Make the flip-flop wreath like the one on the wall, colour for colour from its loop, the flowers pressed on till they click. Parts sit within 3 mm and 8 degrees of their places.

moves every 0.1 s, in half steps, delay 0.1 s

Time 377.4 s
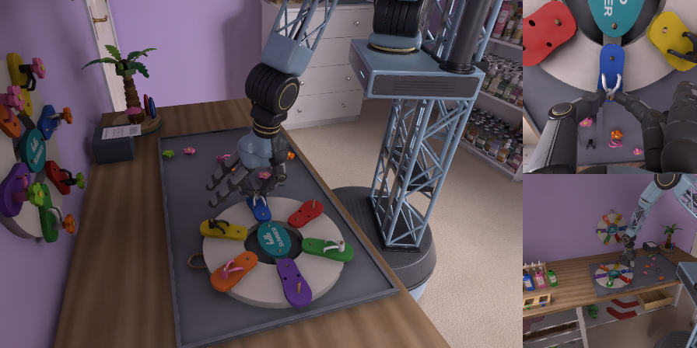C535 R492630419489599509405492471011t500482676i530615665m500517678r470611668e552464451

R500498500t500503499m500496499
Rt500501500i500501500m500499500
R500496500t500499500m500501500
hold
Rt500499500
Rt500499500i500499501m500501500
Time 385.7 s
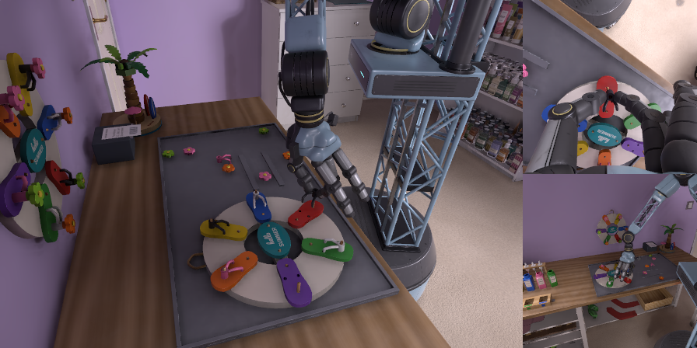C535 R527621411516599501572489431011t500482676i530611668m500517678r470611668e523461482

R500500500
hold
R500500500
hold
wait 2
R499504502500510504500
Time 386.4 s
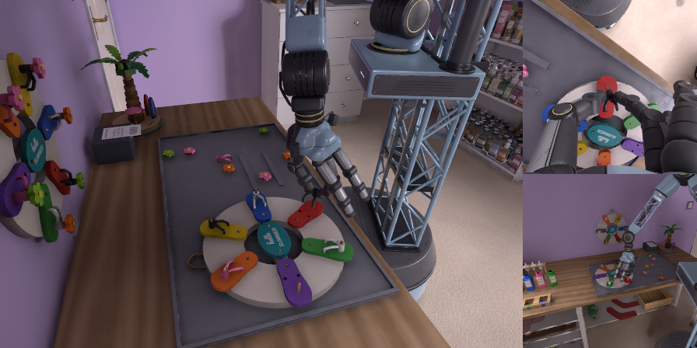C535 R527621411516599501572489431011t500482676i530611668m500517678r470611668e523461482

R497508501502520507500
R500508500500516504500
R498506499
R500506500
R501508498
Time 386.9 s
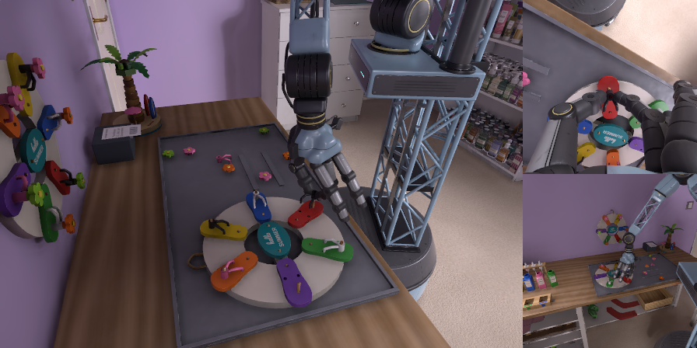C535 R527623411513599500565492424011t500482676i530611668m500517678r470611668e525460479

R500514500
R499518502
R499520502
R500520500
R500516500
